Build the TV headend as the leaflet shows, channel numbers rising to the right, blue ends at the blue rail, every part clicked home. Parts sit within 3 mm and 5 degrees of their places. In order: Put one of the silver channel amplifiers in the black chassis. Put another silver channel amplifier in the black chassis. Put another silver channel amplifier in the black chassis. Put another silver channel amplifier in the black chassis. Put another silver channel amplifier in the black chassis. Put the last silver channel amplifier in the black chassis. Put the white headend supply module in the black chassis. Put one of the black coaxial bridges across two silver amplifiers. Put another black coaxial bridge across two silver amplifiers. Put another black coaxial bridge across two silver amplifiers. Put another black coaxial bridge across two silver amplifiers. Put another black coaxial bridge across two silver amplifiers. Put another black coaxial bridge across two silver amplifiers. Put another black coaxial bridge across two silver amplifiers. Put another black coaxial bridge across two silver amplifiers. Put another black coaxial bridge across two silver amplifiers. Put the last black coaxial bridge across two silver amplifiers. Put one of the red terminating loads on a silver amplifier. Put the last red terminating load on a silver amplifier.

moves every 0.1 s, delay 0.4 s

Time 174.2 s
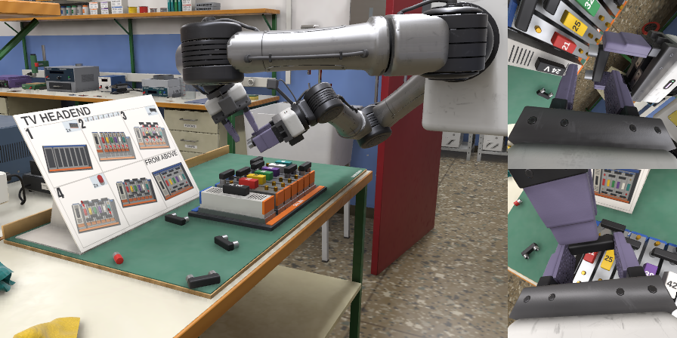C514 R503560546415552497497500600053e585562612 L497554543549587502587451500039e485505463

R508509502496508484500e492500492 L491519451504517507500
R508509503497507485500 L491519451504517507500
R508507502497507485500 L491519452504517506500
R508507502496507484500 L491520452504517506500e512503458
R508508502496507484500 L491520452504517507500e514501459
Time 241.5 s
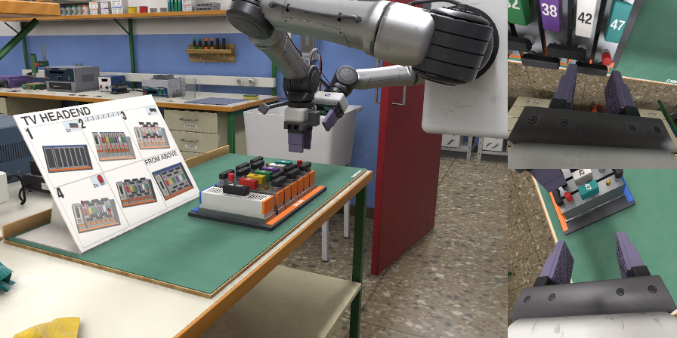C514 R546561615448564444427500568060e651522649 L532569574499600501547500588040e503482508

L501488467e496484475
L501493479499500500500
L501497490
hold
hold
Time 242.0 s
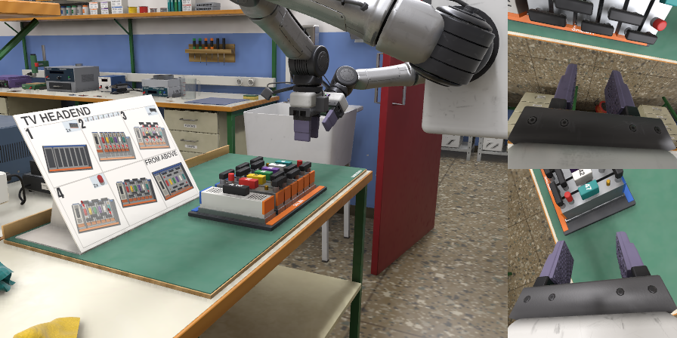C514 R546561614448564444427500568060e651522649 L533557549499600501547499588040e497469489

hold
hold
hold
hold
hold
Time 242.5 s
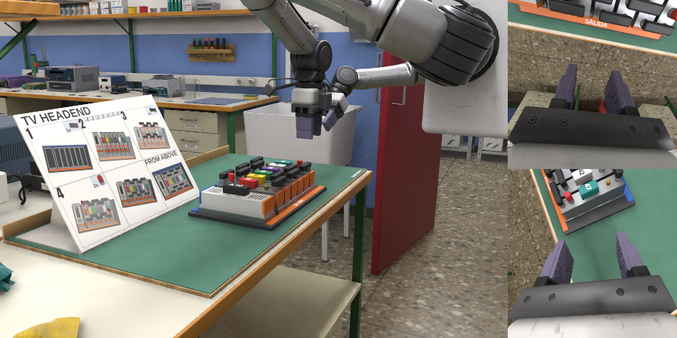C514 R546561614448564444427500568060e651522649 L534555544499600500547500588040e497466485

hold
hold
hold
hold
hold
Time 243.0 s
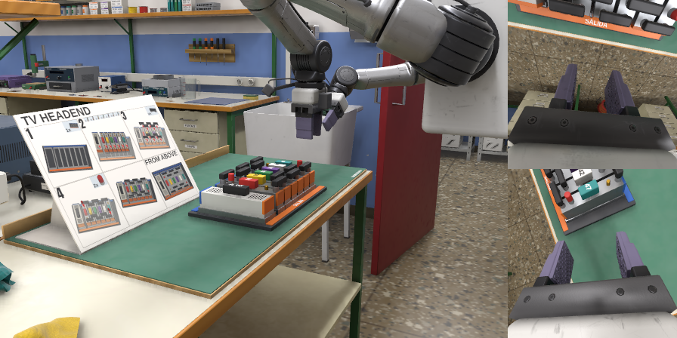C514 R546561614448564444427500568060e651522649 L534555544499600500547500588040e497466485

done
